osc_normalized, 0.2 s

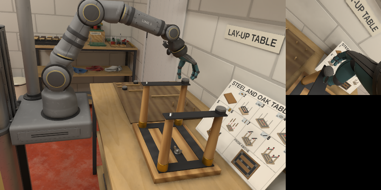R 594 -14 273, 0 0 -100, 99 -12 0, 46, tips 13 10 104, 20 69 105, 5 69 105. Base. Camera 119 -835 571, 30 87 -40, 95 -29 9

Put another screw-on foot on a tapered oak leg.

[-0.018, 0.204, 0.035, 0.000, 0.001, 0.027, -0.15, 0.000, 0.000, 0.000, 0.000, 0.000, 0.000, 0.000, 0.000, 0.000, 0.000, 0.000, 0.000]
